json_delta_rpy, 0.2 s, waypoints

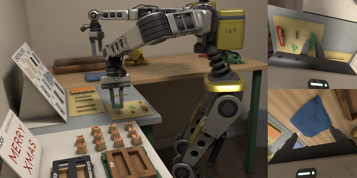R 627 -244 148, -1 0 -100, 0 -100 0, 110. L 375 318 31, -7 16 -98, 93 37 -1, 21. Base. Camera 100 1323 419, 19 -94 -30, -98 -19 -5

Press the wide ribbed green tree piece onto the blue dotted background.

{"right": {"position": {"x": -0.2, "y": 0.2, "z": -0.5}, "rotation": {"roll": 0.1, "pitch": -0.4, "yaw": 0.0}}, "left": {"position": {"x": 14.8, "y": -71.8, "z": 22.0}, "rotation": {"roll": 0.6, "pitch": 0.1, "yaw": -0.1}, "grip": 0.15}}
